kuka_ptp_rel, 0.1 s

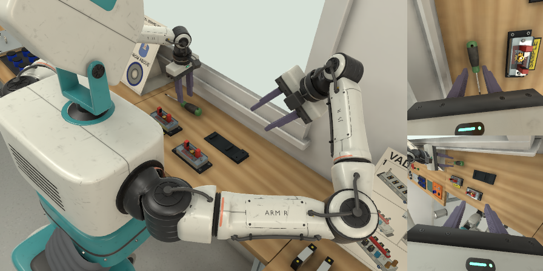R joints 93 57 -66 93 -58 92 45, 460 -189 282, 0 60 -80, 0 -80 -60, 55. L joints 98 28 -110 62 -79 74 119, 621 233 59, 11 -1 -99, -99 4 -11, 42. Torso joints 311. Base. Camera -213 -504 844, 60 45 -66, 64 -77 6

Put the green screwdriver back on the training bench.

L: PTP_REL {A1 1.72, A2 0.31, A3 0.61, A4 0.49, A5 0.50, A6 1.89, A7 0.12}
